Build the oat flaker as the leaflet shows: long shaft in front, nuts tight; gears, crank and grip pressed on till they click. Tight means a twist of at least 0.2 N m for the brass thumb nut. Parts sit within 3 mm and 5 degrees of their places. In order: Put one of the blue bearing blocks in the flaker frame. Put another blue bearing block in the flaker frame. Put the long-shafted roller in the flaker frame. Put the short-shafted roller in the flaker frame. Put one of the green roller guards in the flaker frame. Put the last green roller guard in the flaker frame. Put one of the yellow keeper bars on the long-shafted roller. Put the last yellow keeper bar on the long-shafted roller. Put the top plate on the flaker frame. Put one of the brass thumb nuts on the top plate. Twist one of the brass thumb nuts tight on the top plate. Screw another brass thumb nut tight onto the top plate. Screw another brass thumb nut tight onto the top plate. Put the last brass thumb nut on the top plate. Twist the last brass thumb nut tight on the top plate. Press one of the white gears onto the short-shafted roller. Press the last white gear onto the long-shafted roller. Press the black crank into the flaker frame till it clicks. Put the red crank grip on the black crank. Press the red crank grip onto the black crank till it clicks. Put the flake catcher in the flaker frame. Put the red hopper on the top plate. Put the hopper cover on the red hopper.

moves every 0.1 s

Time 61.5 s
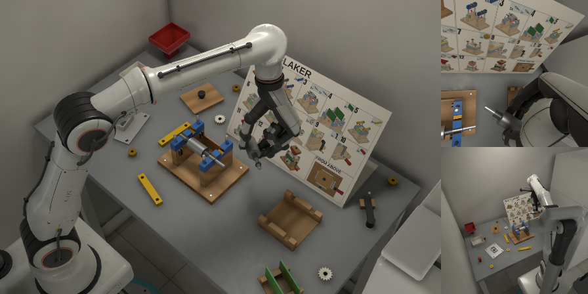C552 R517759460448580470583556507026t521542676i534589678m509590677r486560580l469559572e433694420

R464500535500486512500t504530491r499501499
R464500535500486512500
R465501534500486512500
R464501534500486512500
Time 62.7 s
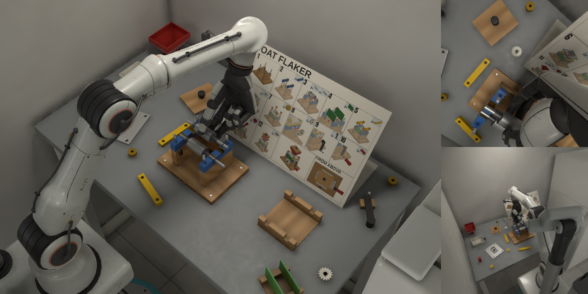C552 R488779486444554437536584540025t521543676i534589679m509590677r485561579l469559572e440705440

R499503499501500500500
hold
R500498499t505529490m498486494r500501500
hold
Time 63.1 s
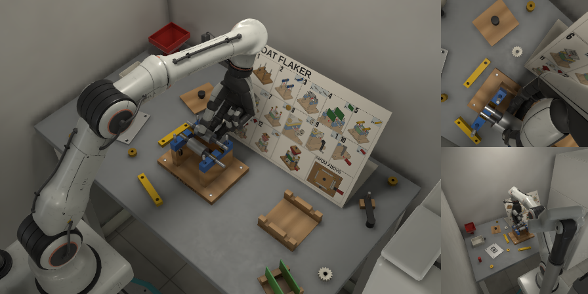C552 R488779486444554437536584540025t521543676i534589679m509590677r485561579l469559572e440705439

hold
R500499498
hold
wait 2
R500499499
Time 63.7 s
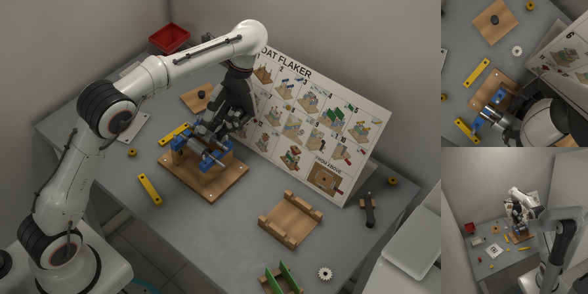C552 R489779486444554437536584540025t521543676i534590679m508590677r486561579l469559572e440705439

R500502499
R500504499
R500504499500500501500
R500504499
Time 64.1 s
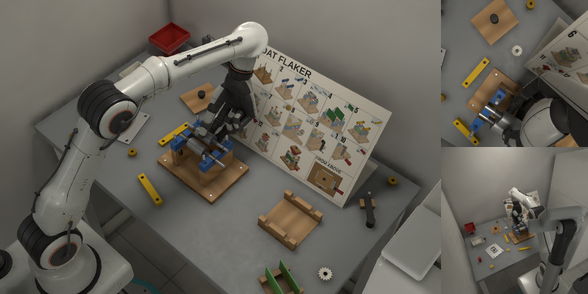C552 R489781486444554437536584540025t521543676i534590679m508590677r486561579l469559572e440705439

R500504499
R499504499
R499504499
R500504499
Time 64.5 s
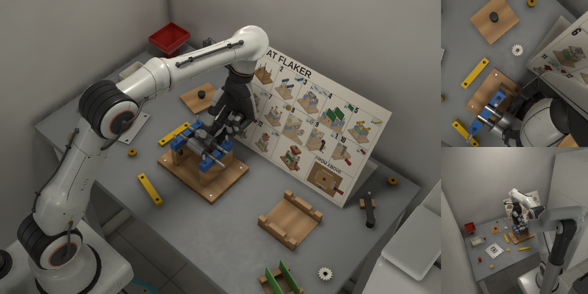C552 R489784486444554437536584540025t521543676i534590679m508590677r486561579l469559572e441705440

R500504499
R500503499
R500501499
hold
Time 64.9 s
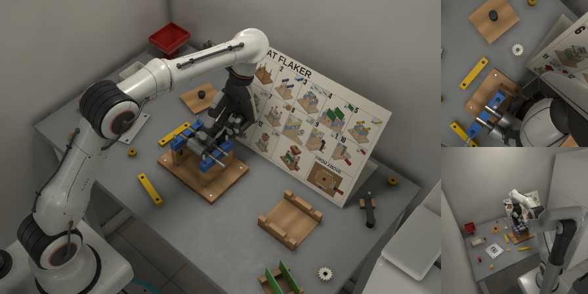C552 R489786486444554437536584540025t522543676i534590679m508590677r486561579l469559572e441706440

hold
hold
hold
R500499499
hold
Rt503529490
R499499500
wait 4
R499499499t502521494i499487496m500491496
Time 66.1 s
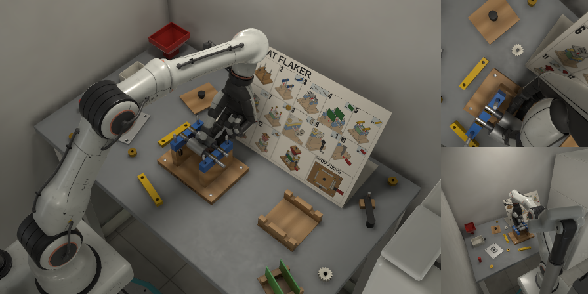C552 R489786486444554437536584540025t521543676i534589679m508590677r486561579l469559572e441706440

Rt501506499i500496499m500497499
Rt500499500i500501500m500501500l500500501
Rt500499500i499501500m500501500l500500501
Rt500499500i499502500m500502500l501500500
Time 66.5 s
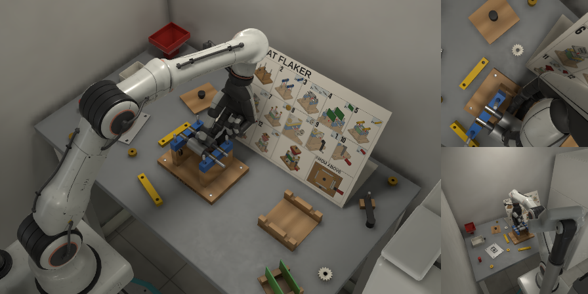C552 R489786486444554437536584540030t521541677i534591679m508592678r485561580l468559573e441705440

Rt500498500i500502500m500502500l501500500
Rt500495500i500506500m500505500r500499502l501499502
R500500499i500505499r500497505l501498505
Rt500498500i500503499m501502500r501495506l500499505
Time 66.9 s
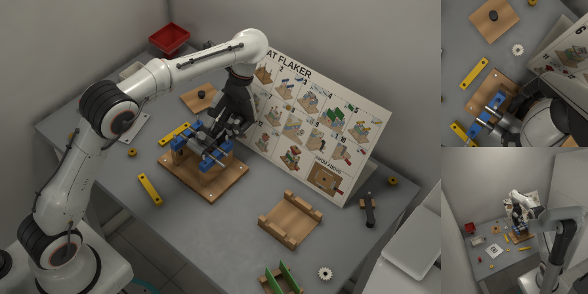C552 R489786486444554437536584540039t521536677i534597678m508595677r486559583l469558576e441706440

Rr500498508l500500505
Ri500499500l500500504
Rm500501501r500501505
Rr500500503l500500502
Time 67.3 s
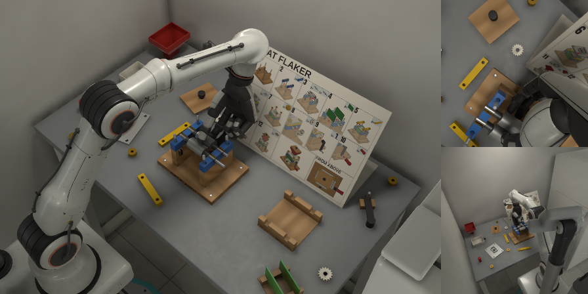C552 R489786486444554437536584540038t521536677i534596678m509595678r486557591l469557581e441706440

R499499499m500502501r500500503l501500502
hold
R501498500r500500502l501499501
R506493506l500499501
R513485512501501499500t500504500i500497500m500496500l501498502
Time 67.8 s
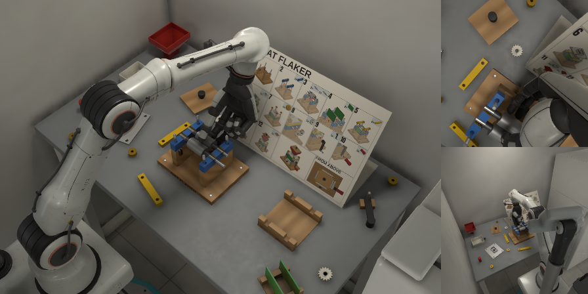C552 R489785486444554437536584540039t521536677i534596678m509597678r486557594l469557583e442707441

R520473514502502497500t500506500i500491500m500494500
R525463510504502494500t500506500i500495500m500494499
R529460500507503492500t500505500i500495500m500494500
R530465487508504491500t500504500i500497500m500495500
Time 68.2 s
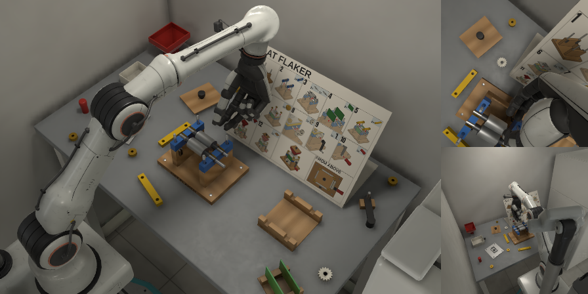C552 R501771492447562443544578544025t521543677i534589678m509590678r486557594l470555585e446710442

R529477469507504490500t500503499i500498499m500499499r500500499
R525489454506504491500t501513496i499493498m500494497r500500497l500501497
R522496449506504492500t500504499i500498500m500497499r500500499l500500499
R521497449507504491500t501512497i499494499m500493498r500500497l500500498
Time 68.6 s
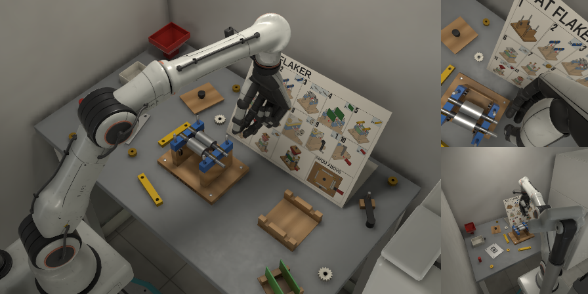C552 R513766476452574453556567549010t522553674i533583677m509584676r486557592l470556583e442701429

R521498448507504491500t502518494i499491497m499491497r500500496l501501496
R521498447506503491500t499494502i500502501m500503502r500500502l500500502
R522498448505503490500i501507502r500500503l500500503
R521497448506503490500i501507502l500500503
